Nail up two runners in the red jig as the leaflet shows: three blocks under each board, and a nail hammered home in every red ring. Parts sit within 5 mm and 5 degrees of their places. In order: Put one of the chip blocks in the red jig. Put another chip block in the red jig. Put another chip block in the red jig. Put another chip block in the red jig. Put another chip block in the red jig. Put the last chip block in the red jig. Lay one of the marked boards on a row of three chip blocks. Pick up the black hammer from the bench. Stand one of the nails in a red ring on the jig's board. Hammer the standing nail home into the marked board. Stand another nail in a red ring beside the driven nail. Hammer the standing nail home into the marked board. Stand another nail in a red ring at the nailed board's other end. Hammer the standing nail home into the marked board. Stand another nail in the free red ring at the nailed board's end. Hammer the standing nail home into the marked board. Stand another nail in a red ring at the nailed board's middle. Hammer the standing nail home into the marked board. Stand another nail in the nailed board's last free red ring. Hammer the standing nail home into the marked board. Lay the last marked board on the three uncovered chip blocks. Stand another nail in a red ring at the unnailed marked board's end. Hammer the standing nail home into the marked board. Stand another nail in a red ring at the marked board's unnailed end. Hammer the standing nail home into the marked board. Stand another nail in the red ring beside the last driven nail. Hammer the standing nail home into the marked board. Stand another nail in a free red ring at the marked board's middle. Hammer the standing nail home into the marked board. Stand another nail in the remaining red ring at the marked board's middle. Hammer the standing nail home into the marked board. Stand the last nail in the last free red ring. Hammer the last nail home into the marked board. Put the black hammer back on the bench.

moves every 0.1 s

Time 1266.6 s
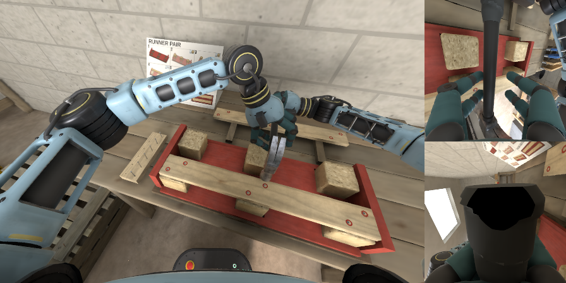C551 R538580364403502525500600492000t519524626i519534641m481507638r481490639e613558279 L543578318555582484581443483036t519526631i519474631m481473631r481526631e442550303 E500550

hold
L499500498
hold
Rm500492498
L498499499501500499500i500501500m500501500r500499500
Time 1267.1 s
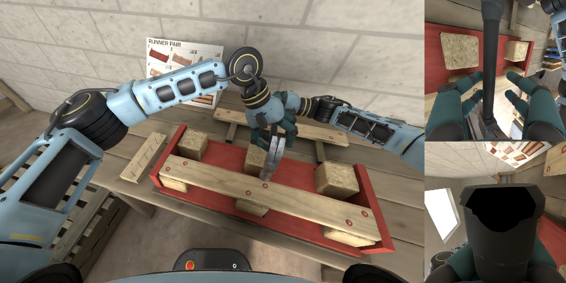C551 R538580364403502525500600493000t519524626i519534641m481507638r481490639e613558279 L543578317555582484581443483036t519526631i519474631m481474631r481526631e442550303 E500550

Rm500492499 L494501499502502498500t500496500i500506499m500506499r500494499
L489503499503504498500t500500501i500501500m500501500r500499500
Rm500493499 L490503498503504498500t500500501r500501500
Rm500494499 Lt500501500
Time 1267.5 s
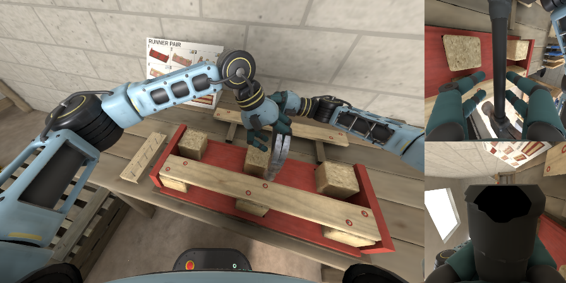C551 R538580364403502525500600493000t519524626i519534641m481511640r481490639e613558279 L541579317556581484578442478033t518525632i519476631m481476631r481524631e439551303 E500550

hold
Lt500494499i500504500m500505500r500496500
Rm500492498
Lt500495500i500504500m500505500r500496500
